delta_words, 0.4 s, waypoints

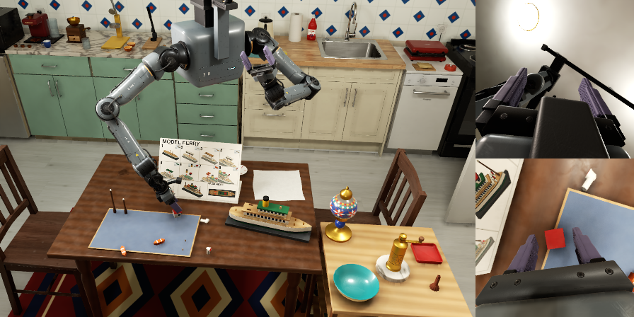R -274 1309 1523, 41 90 16, 38 0 -93, 62. L 75 585 1609, -45 -88 -13, 84 -37 -40, 94. Base. Camera 1379, 1 56 83, 100 -1 0

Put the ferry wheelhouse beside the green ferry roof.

R left 3 down 5 away 1 tipaway 0 L right 0 tipaway 0 B500500500
